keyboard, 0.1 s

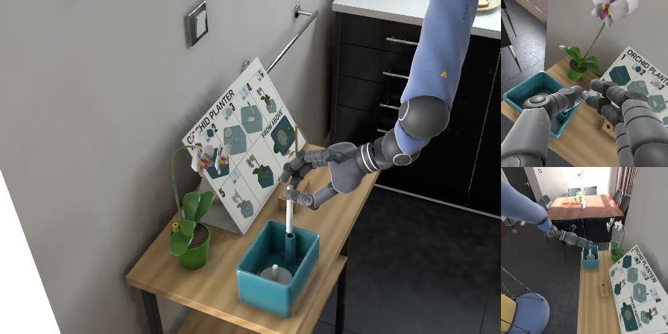R 51 956 1084, -81 55 20, -3 -37 93, 8, tips 0 -15 177, 15 19 178, -15 13 176. Base. Camera 1206, -3 64 77, 100 4 0

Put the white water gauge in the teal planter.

> a1 f3 s1 i1 l1 x8
